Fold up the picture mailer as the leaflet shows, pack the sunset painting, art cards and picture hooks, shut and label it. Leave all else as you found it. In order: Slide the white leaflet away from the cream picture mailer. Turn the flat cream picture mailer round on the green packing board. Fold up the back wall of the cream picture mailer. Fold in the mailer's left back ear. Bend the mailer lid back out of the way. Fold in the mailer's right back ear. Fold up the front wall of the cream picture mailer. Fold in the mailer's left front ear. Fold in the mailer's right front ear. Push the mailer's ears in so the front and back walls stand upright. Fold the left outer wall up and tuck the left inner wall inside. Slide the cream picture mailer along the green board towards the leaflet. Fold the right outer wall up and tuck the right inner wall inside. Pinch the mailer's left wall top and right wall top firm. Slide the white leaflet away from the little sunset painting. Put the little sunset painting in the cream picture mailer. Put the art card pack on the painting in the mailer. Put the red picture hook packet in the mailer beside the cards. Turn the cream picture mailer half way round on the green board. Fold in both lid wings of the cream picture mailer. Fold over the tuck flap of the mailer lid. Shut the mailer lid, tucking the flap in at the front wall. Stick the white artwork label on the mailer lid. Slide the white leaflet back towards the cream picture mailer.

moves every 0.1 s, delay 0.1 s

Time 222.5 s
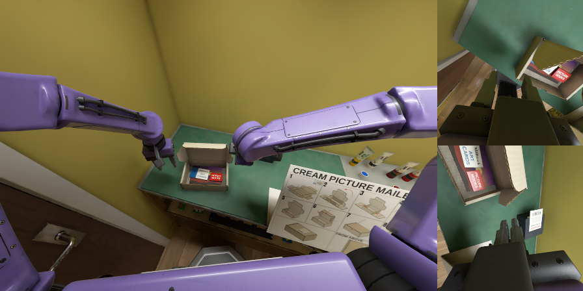C550 R518612331499589546511455588008e592529286 L446628329504600499597497525048e432515270 E495550

R510515511480507510500e519526507 L502481522497479493500
R509514510480507510503 L502482521497479493503
R509514509480507511503 L502481521497479493500
R508514510480506511497 L502482523498479493503
R507520511482506510497 L506487529498483494500
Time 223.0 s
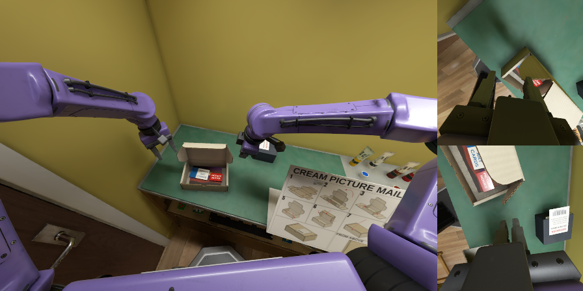C550 R522619335488598517525486596011e600540288 L446619338515599498583489555057e429516271 E495550

R506525511485505508500 L509494534499487495500
R503527509490503505497 L511511532499493497500
R501524506495501502497 L511525526
R499516503 L507528515
L504522507
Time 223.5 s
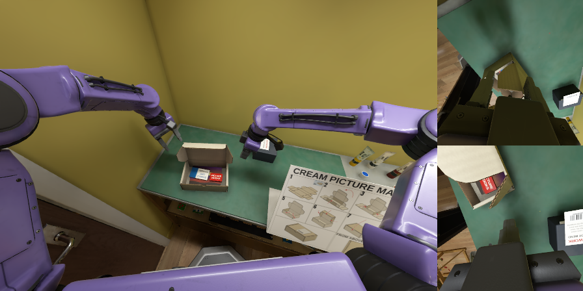C550 R524629339479598500530506595000e601548292 L450622350521598498573486567057e430523279 E495550

R500502499501500500500 L501511501
hold
L500501499
hold
hold
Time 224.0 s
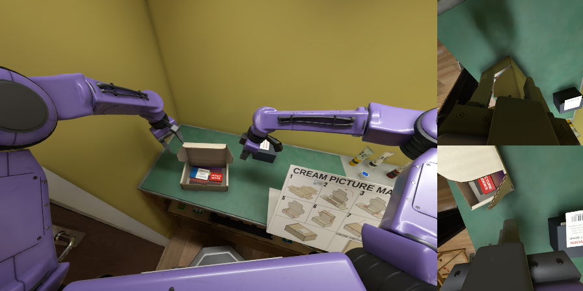C550 R524630339479598501530505595000e600549293 L451626352521598499573485567057e431526283 E495550

hold
hold
R487497502e491500507 L510501499500499500500
R475496504e482498512 L520502498
R468496504e475497515 L527503497
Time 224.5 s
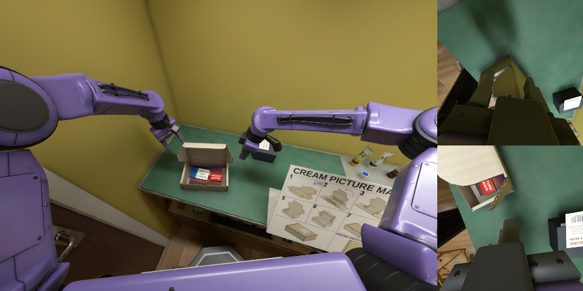C550 R522630340479598501530505595000e600549293 L452626352521598499573485567057e431526283 E495550

R469498503e476497513 L527502495
R473500500 L525502493
R477501497 L522501489
R483505491 L517503483
R489509485 L510504477
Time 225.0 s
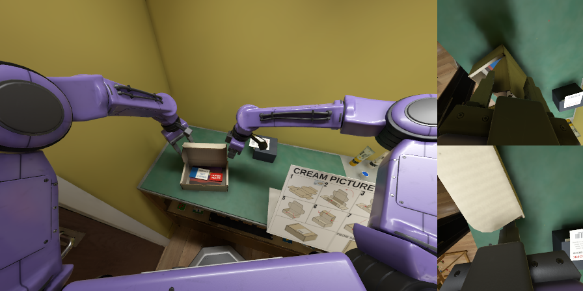C550 R510629340480598501530505595000e590547299 L463627349520598499573486567057e437525282 E495550

R494514480 L504508474
R496516478 L501511474
R498518481 L499514477
R500519484 L498516482
R503519487e504507502 L496518486
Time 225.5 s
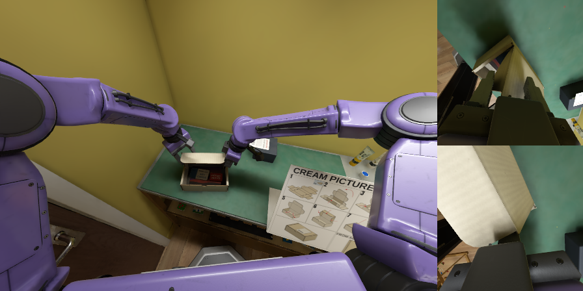C550 R508635332479598501530505595000e588546300 L465631339521598499572485567057e438522278 E495550

R505519489e505510502 L493519489
R510520491e508509500 L489519491
R513519492e509508498 L485517493
R516513495 L483511496
R516506497 L483505498
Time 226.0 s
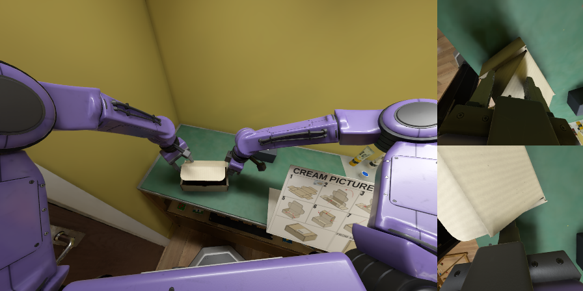C550 R511644327479598501530505595000e591550300 L461638334521598499572485567057e435523279 E495550

L488502499
R506499499
R501500499
hold
hold
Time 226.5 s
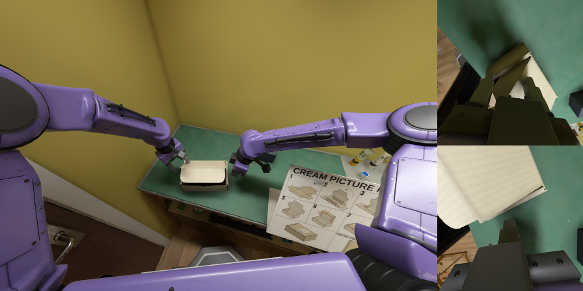C550 R515645327479598501530505595000e594550298 L457639334521598499572485567057e433523280 E495550

R501485502500496500500
R501468504501492500500
R500451505501488500500e509486488
R496447504501486498506e503485491
R484457499496486495500
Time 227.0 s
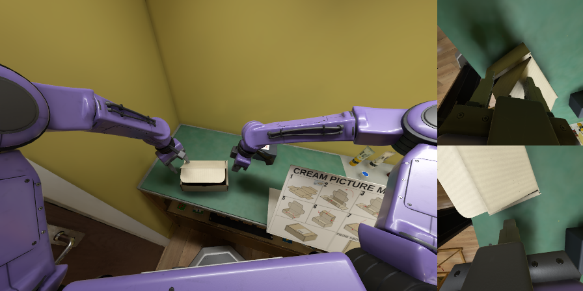C550 R515634328479598500521504598000e596548295 L457639334521598499572485567057e433523280 E495550

R470473493492487491528
R458487488488488489500
R451495487487489488532 L499501502
R448503489489491490500e431504522 L498500511500502500500
R448510491492494492512e436511518 L499500521500505499506
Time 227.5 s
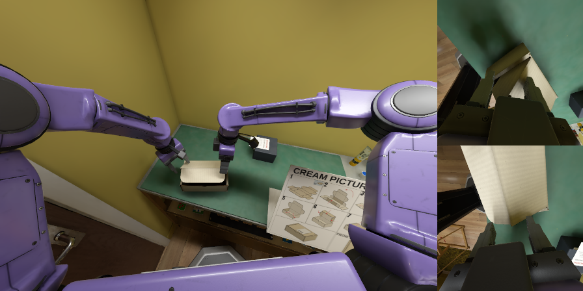C550 R501624325494599484504516599062e580542301 L457639334521598499573485567057e433523280 E495550

R458512495496497496500 L502501526500511498500
R470511498 L506503525499516497510
R485506500 L509505521499520497500
R494503499 L511505518500522497504
L512505517500523497500
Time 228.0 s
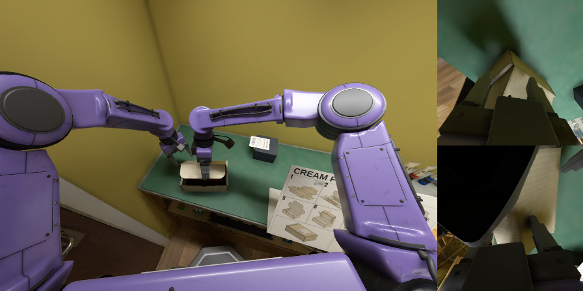C550 R486628323500598479501521598072e560545306 L459640344523597493584483551071e431530286 E495550

L511505517500523496504
L511506518499523496500
L510506518499522496504
L511507517500522496500
R500502500501500500500 L511510515500520497504
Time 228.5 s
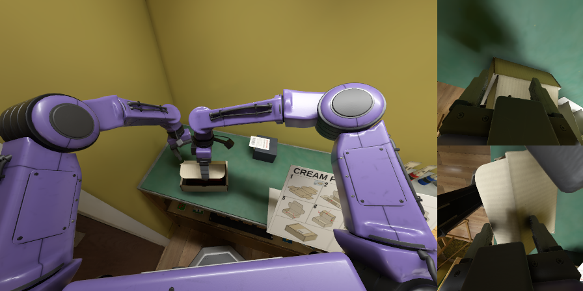C550 R486628323500598479501521598072e559546306 L463643352525596484596479520079e430542293 E495550

R500509500508500500500 L513523507500516498500
R501517500515500500500 L514534500500510499500
R501521501520500500500 L511535493
R500520504520499500500e494489495 L507526492
R500518507517499500500e492493497 L502514494
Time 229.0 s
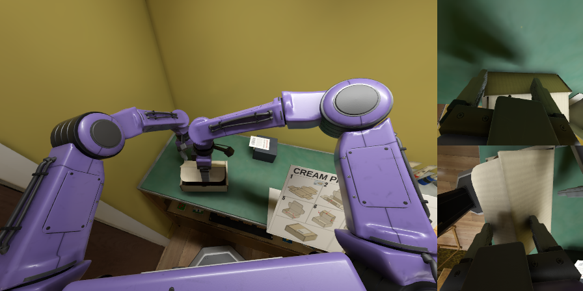C550 R486633323500600496501504600072e559543304 L469654353524595479597476502083e434555298 E495550

R500517510513499500500e492498499
R500517512508500500500e493503501
R500516513 L500501501
R500515514500500500500
R500513513499500500500
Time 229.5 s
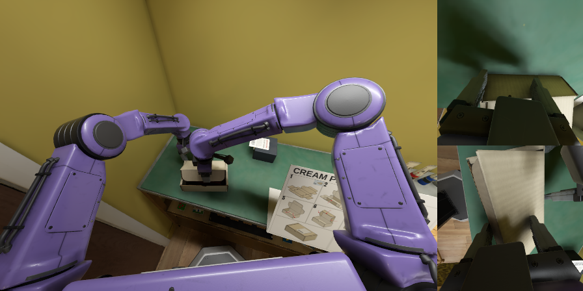C550 R486640328500599511500489599072e556542304 L469656353524595479597476502083e434556299 E495550

R500511509501500500500
R501510502504500500503
R500510498505500500500
R500509495
R500507495501500500497
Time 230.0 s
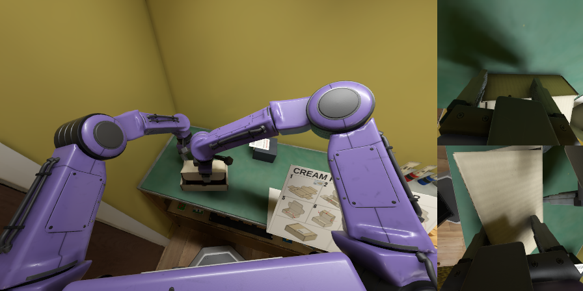C550 R486644330500599515500485599076e554544305 L469656353524595479597476502083e434556299 E495550

hold
hold
hold
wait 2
R500504495496500500500
R500506492493500500508
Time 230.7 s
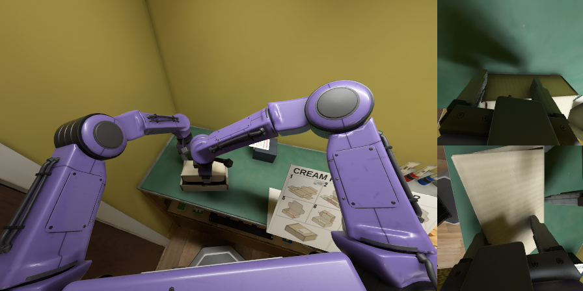C550 R486645329500599517500483599074e553543305 L469657352524595479597476502083e434556299 E495550

R500507490489500500500
R500506491486500500507
R500506491485500500500
R500505493486500500504
R500505494488500500500
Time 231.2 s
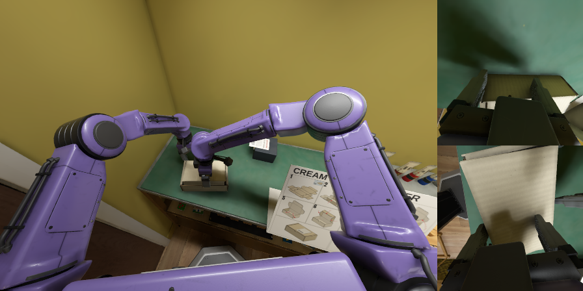C550 R486647326500600502500498600094e555548306 L469657352524595479597476502083e434556299 E495550

R500505496490500500500
R500505497
R500505498
hold
hold
